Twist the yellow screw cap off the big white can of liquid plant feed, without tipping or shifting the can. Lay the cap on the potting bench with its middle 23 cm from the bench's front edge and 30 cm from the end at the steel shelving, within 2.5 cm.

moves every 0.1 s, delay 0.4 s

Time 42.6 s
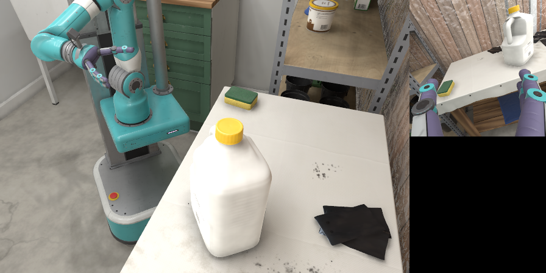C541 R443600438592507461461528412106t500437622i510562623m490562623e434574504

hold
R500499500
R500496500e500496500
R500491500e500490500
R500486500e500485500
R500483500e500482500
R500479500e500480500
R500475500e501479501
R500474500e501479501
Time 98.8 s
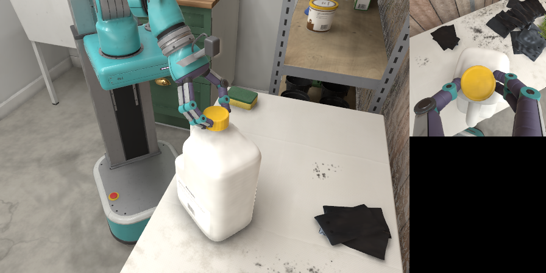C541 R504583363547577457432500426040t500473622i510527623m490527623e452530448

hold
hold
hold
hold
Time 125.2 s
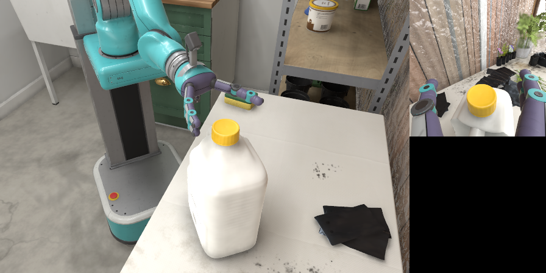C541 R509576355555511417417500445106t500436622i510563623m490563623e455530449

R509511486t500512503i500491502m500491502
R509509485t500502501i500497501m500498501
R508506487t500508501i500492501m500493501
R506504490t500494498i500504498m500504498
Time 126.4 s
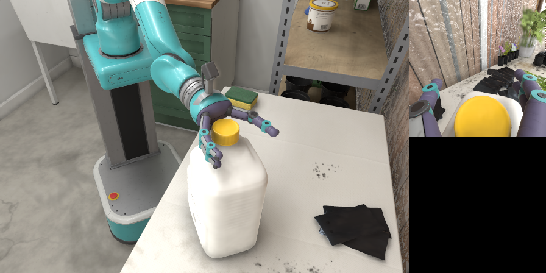C541 R516583344555511417417500445099t500442623i510556623m490557623e459543441

hold
hold
hold
hold
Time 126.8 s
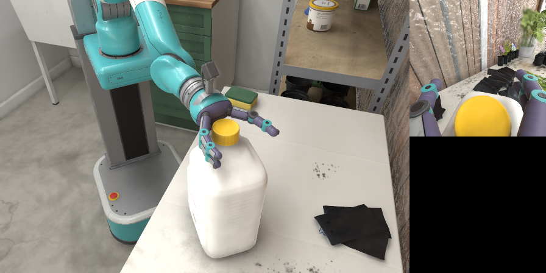C541 R516583344555511417417500445100t500442622i510557623m490557623e459543441

hold
hold
hold
hold
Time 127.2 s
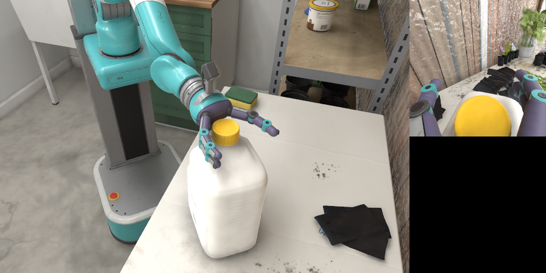C541 R516583344555511417417500445101t500442622i510557623m490557623e459543441

hold
hold
hold
hold
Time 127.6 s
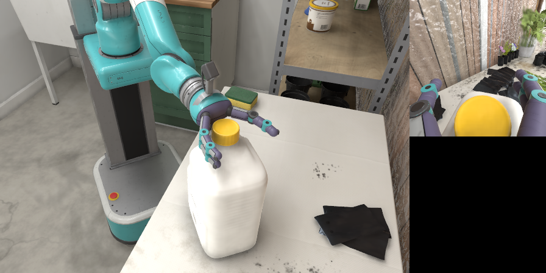C541 R516583344555511417417500445101t500442622i510557623m490557623e459543441

hold
hold
hold
hold
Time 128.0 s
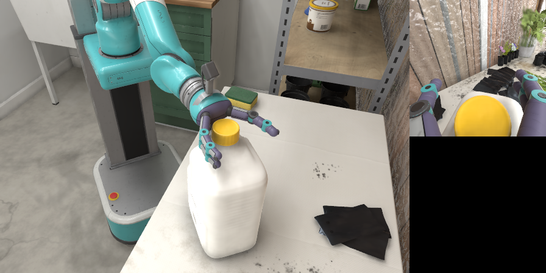C541 R516583344555511417417500445101t500442622i510557623m490557623e459543441

hold
hold
hold
hold
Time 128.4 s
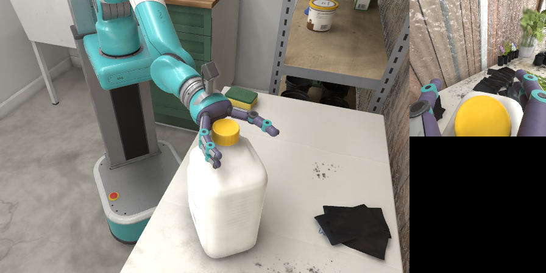C541 R516583344555511417417500445101t500442622i510557623m490557623e459543441

hold
hold
hold
hold
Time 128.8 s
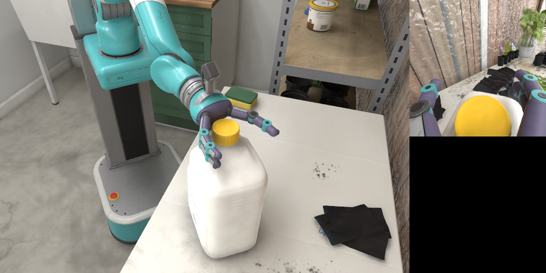C541 R516583344555511417417500445101t500442622i510557623m490557623e459543441

hold
hold
hold
hold
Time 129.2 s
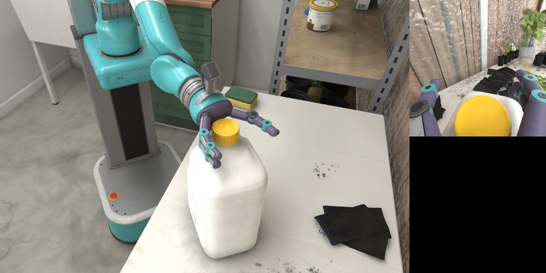C541 R516583344555511417417500445101t500442622i510557623m490557623e459543441

hold
hold
hold
hold
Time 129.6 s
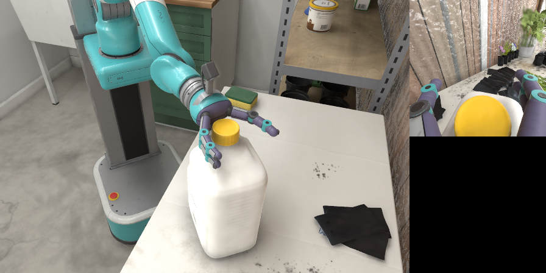C541 R516583344555511417417500445101t500442622i510557623m490557623e459543441

hold
hold
hold
hold
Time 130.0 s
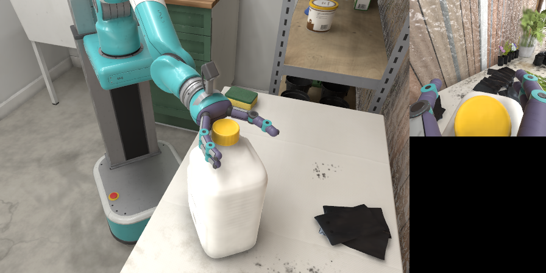C541 R516583344555511417417500445101t500442622i510557623m490557623e459543441

hold
hold
hold
hold
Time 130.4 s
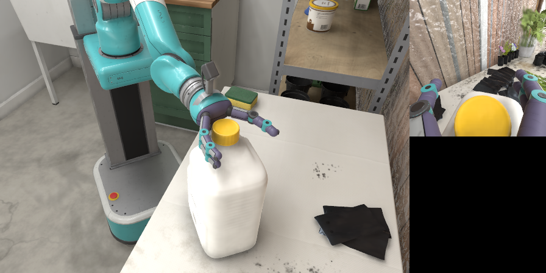C541 R516583344555511417417500445101t500442622i510557623m490557623e459543441

hold
hold
hold
hold
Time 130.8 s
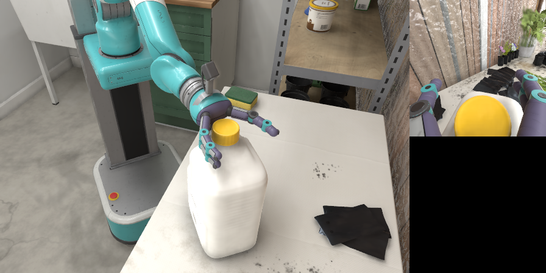C541 R516583344555511417417500445101t500442622i510557623m490557623e459543441

hold
hold
hold
hold
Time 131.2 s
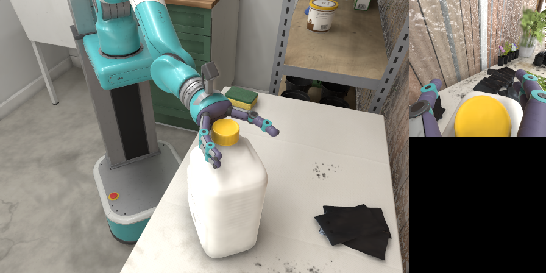C541 R516583344555511417417500445101t500442622i510557623m490557623e459543441

hold
Rt500506500i500492500m500493500
Rt500514503i500482503m500483503
Rt500528504i500478503m500478503
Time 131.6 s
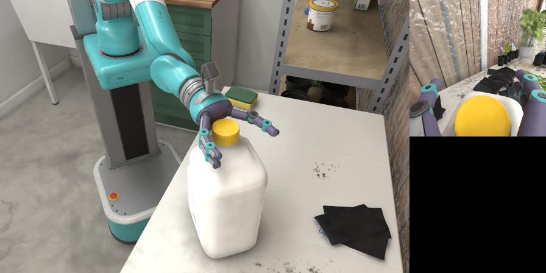C541 R516583344555511417417500445101t500442622i510557623m490557623e459543441

Rt500528502i500478501m500478501
Rt500530498i500478499m500478499
Rt500532491i500479497m500479497
Rt500531486i500479495m500479495
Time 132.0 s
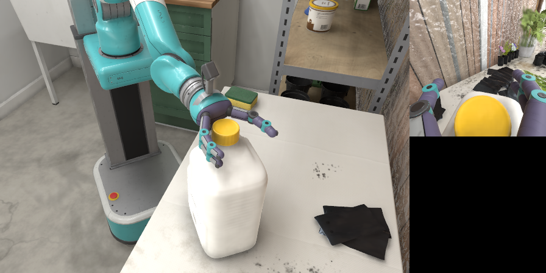C541 R516583344555511417417500445082t500450624i510547624m490547625e459543441

Rt500529482i500480494m500480494
Rt500525478i500481492m500481492
Rt500520480i500482491m500482491
R500500500t500517478i500483490m500483490
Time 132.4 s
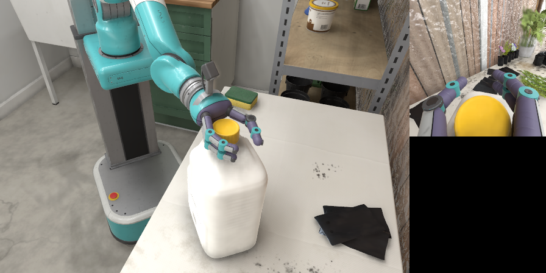C541 R516583344555511417417500445018t500488622i510521624m490521624e459543441

Rt500516477i500484489m500483490
Rt500516476i500484488m500484489
Rt500515476i500485488m500484489
Rt500513474i500485487m500485488
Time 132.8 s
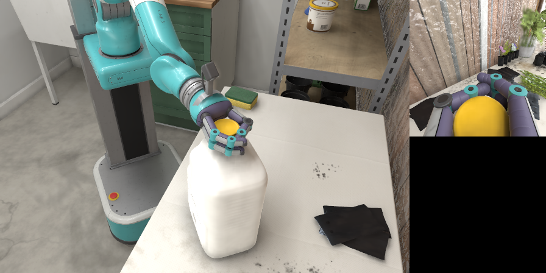C541 R516583344555511417417500445000t500508608i510504618m490507618e459543441

Rt500511473i500487487m500485488
hold
hold
hold
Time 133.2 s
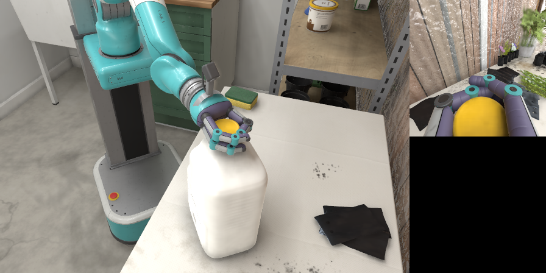C541 R516584344555511417417500445000t500511602i510495611m490501613e459543441

Rt500511479i500489487m500487487
Rt500512482
Rm500488489
Rt500512484
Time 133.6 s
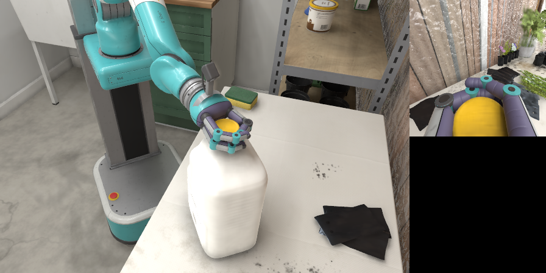C541 R516584344555511417417500444000t500512598i510492607m490498608e459543441

R499500501499501499500t500512485
R499501501t500512486
R500503501
R500504500500500499500
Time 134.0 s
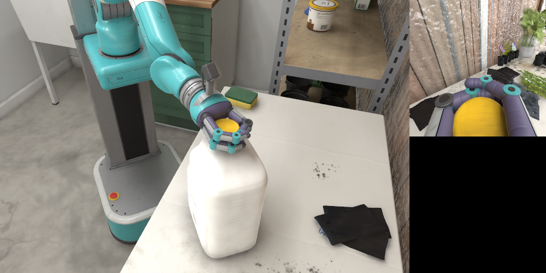C541 R516584344555511417417500444000t500512598i510492607m490497607e459543441

hold
hold
hold
hold
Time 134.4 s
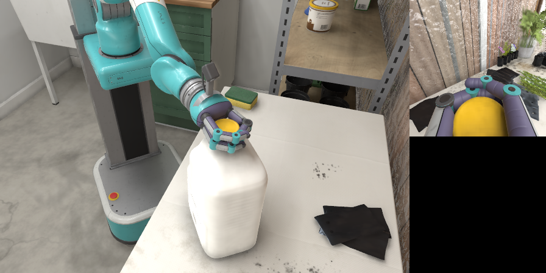C541 R516584344555510417417499445000t500512598i510492607m490497607e460543441

hold
hold
hold
hold
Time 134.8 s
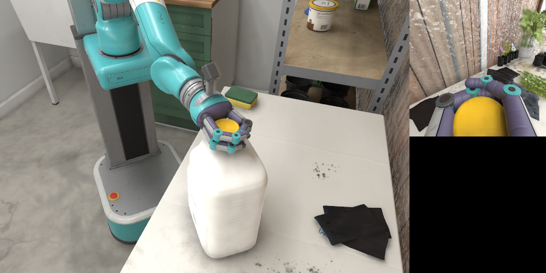C541 R516584344555511417417500445000t500512598i510492607m490497607e460543441

hold
hold
hold
hold
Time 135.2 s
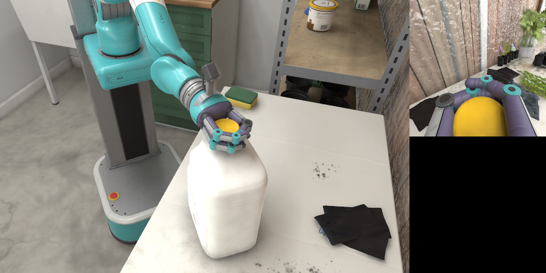C541 R516584344555511417417500445000t500512598i510492607m490497607e460543441

Rt500511488i500491492m500489493
Rt500514486i500491489m500488487
Ri500489487
hold
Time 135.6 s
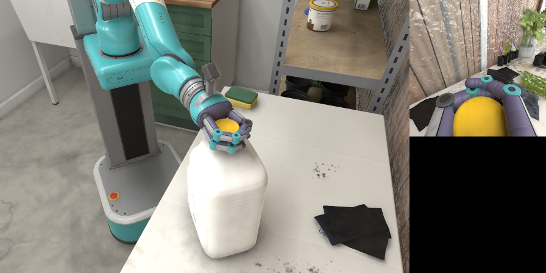C541 R516584344555511417417500445000t500512598i510492607m490497607e460543441

hold
R499504500t500512486
hold
hold
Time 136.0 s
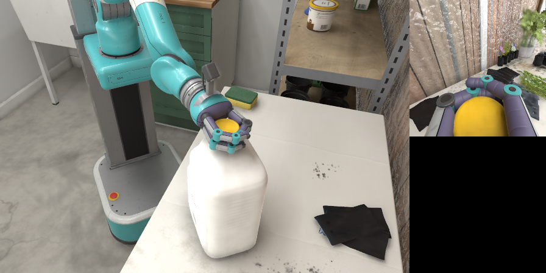C541 R516584344555511417417499445000t500513599i510493607m490498607e460543441

hold
hold
hold
hold
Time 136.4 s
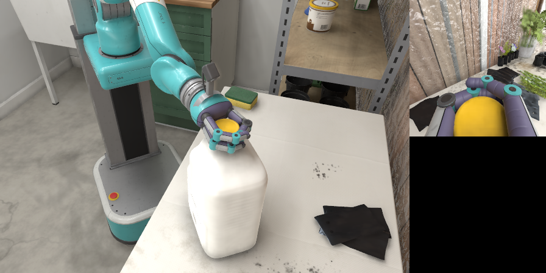C541 R516584344555511417417499445000t500513598i510493607m490498606e460543441

hold
hold
hold
hold
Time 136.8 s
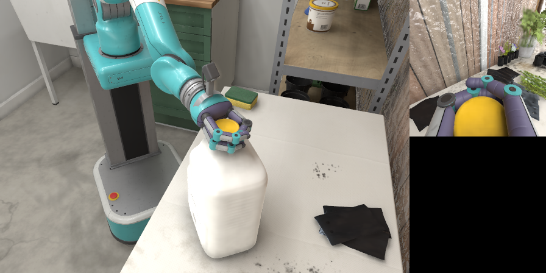C541 R516584344555511417417499445000t500513598i510493607m490498606e460543441

hold
hold
hold
hold
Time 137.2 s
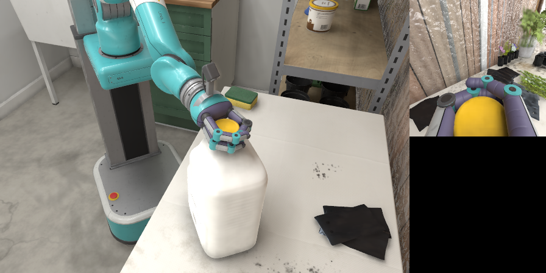C541 R516584344555511417417499445000t500513598i510493607m490498606e460543441

R500507500499500498500
R500509499
R500511499
R500512499499501498500
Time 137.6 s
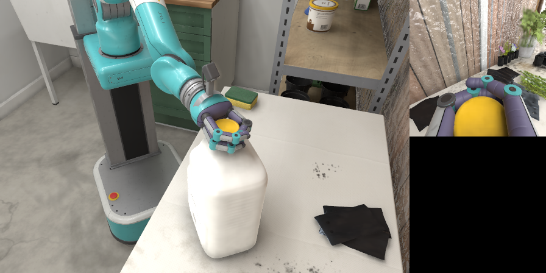C541 R516584344555511417417499445000t500513598i510493607m490498606e460543441

hold
hold
hold
hold
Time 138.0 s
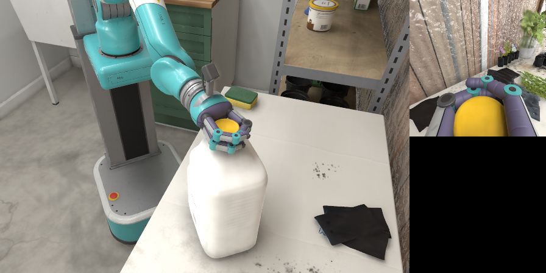C541 R516584344555510417417499444000t500513598i510493607m490498606e460544440

hold
hold
hold
hold
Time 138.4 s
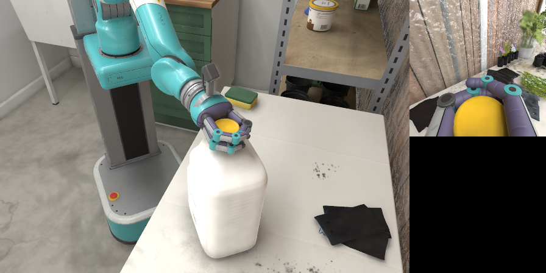C541 R516584344555510417417499445000t500513598i510493607m490498606e460544440

hold
hold
hold
hold
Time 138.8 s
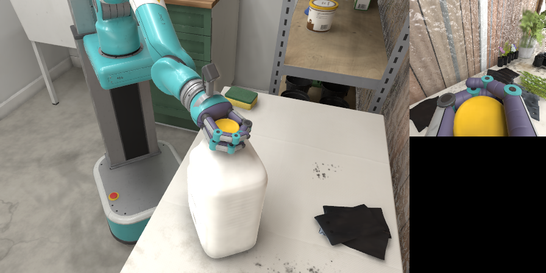C541 R516584344555510417417499445000t500513598i510493607m490498606e460544440

R501512499500498498500
R502512499500496498500
R503512500500496498500
R503512500499496498500
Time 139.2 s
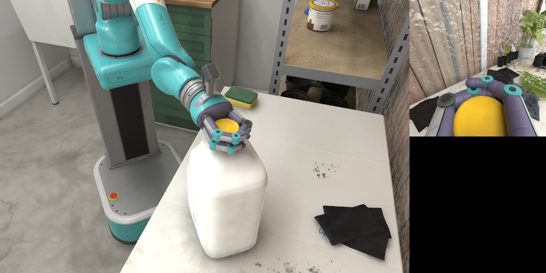C541 R516584344555510417417499445000t500513598i510493607m490498606e460544440

R502512500499496498500
hold
Ri500488486
hold
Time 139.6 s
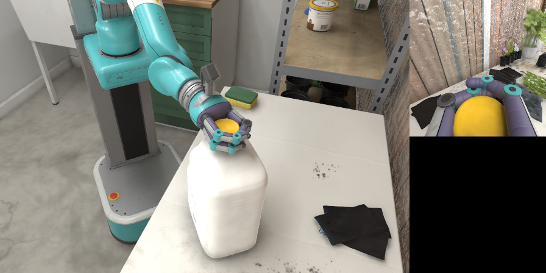C541 R516584344558511419419500442000t500513598i510493607m490498606e459544440

hold
hold
hold
hold
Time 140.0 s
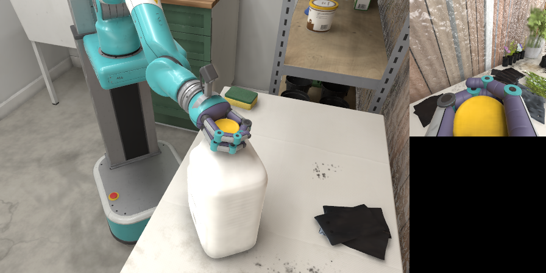C541 R516584344560511421420500440000t500514598i510493607m490498606e459544440

hold
hold
hold
hold
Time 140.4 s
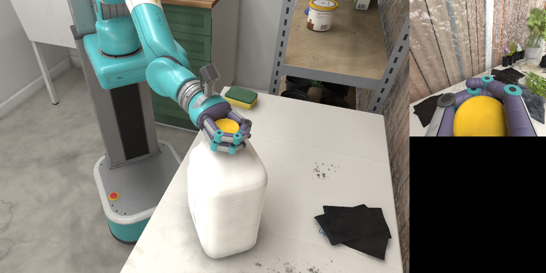C541 R516584344560511421420500440000t500514598i510493607m490499606e459544440

hold
hold
R502511499499497498500
R503510499499495498500
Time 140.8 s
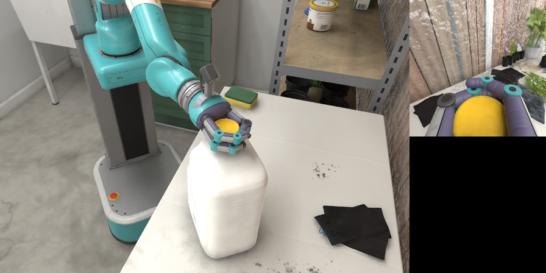C541 R516584344560511421420500440000t500514598i510493607m490499606e459544440

hold
R502510499
hold
hold
